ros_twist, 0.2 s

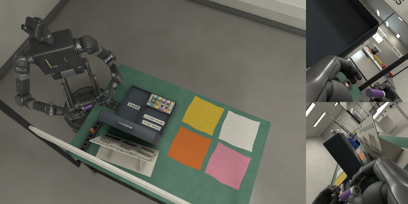R 408 73 1001, -21 98 -6, 98 21 0, 13, tips 14 32 124, 24 59 126, 6 61 124, -10 43 56, -22 42 51. L 377 195 1000, 20 -98 -5, -98 -20 -1, 38, tips 15 -20 124, 24 -73 125, 7 -73 125, -10 -40 66, -22 -39 60. Base. Camera 1252 339 2564, -43 12 -90, 30 95 -1

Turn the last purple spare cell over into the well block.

right_twist: {linear: {x: -0.018, y: 0.005, z: 0.003}, angular: {x: 0.17, y: 0.07, z: -0.02}}
right_gripper: {position: 0.000}
right_thumb: {thumb_x: 0.000, thumb_y: 0.000, thumb_z: 0.000}
right_index: {index_x: 0.000, index_y: 0.000, index_z: 0.000}
right_middle: {middle_x: 0.000, middle_y: 0.000, middle_z: 0.000}
right_ring: {ring_x: 0.000, ring_y: 0.000, ring_z: 0.000}
right_little: {little_x: 0.000, little_y: 0.000, little_z: 0.000}
left_twist: {linear: {x: 0.012, y: -0.052, z: 0.002}, angular: {x: -0.21, y: -0.03, z: -0.01}}
left_gripper: {position: 0.037}
left_thumb: {thumb_x: 0.000, thumb_y: 0.000, thumb_z: 0.000}
left_index: {index_x: 0.000, index_y: 0.000, index_z: 0.000}
left_middle: {middle_x: 0.000, middle_y: 0.000, middle_z: 0.000}
left_ring: {ring_x: 0.000, ring_y: 0.000, ring_z: 0.000}
left_little: {little_x: 0.000, little_y: 0.000, little_z: 0.000}
cmd_vel: {linear: {x: 0.000, y: 0.000}, angular: {z: 0.00}}
